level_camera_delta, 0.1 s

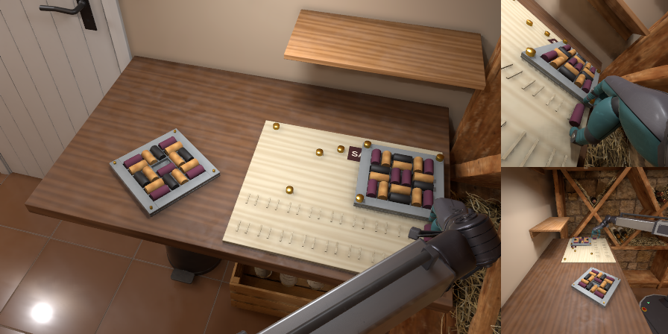R 388 827 535, 2 99 13, 26 -13 96, 33, tips 15 11 122, 15 82 123, 6 36 86, -9 31 78, -18 32 70. Base. Camera 1725, 0 75 66, 100 0 0

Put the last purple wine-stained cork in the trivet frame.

R500506500500500500499t500502500i500501501m500500499r500500499l501500500 B500500500
